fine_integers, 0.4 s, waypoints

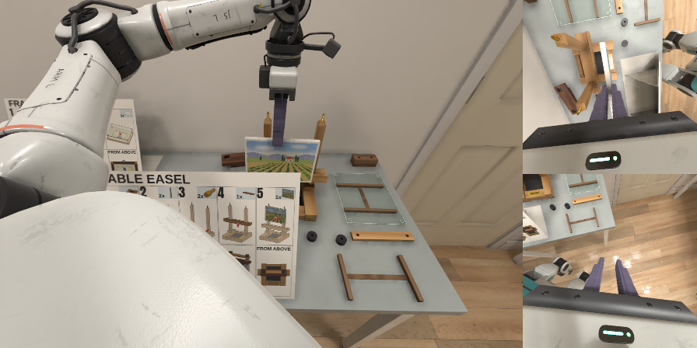R 347 -236 324, 32 14 -94, 39 -92 0, 28. L 457 340 268, -4 -3 -100, -74 -67 5, 9. Base. Head 46 43. Camera 128 59 556, 51 52 -68, 72 -70 0
34748,-23614,32351,-29648,-6009,-5274,2754,45723,34040,26801,28320,-12607,-470,929,0,0,0,7975,7511

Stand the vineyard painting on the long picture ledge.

34734,-23629,32356,-29641,-6010,-5274,2754,50398,33740,27128,28370,-12630,-385,17,-4,4,2,7953,7516
